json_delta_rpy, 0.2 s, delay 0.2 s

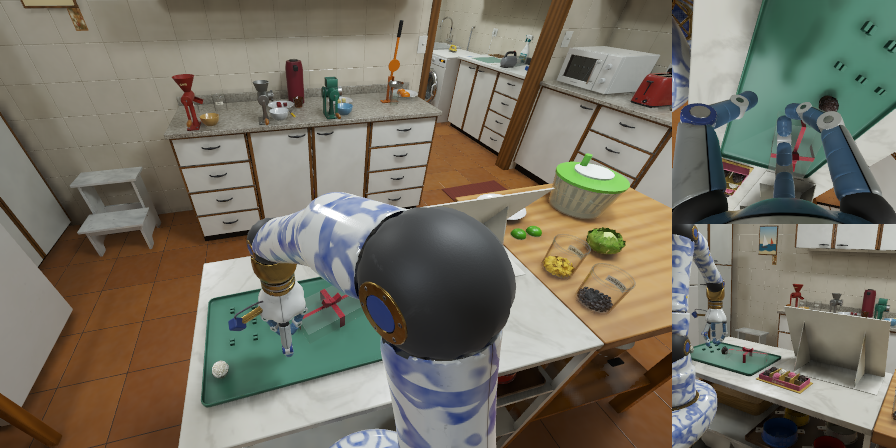R 405 143 85, 0 0 -100, 100 -3 0, 25, tips 0 -42 146, 9 5 147, -8 5 146. Base. Camera 24 131 651, 77 -19 -61, -24 -97 0

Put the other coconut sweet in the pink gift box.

{"arm": {"position": {"x": 2.7, "y": 45.5, "z": -1.0}}}
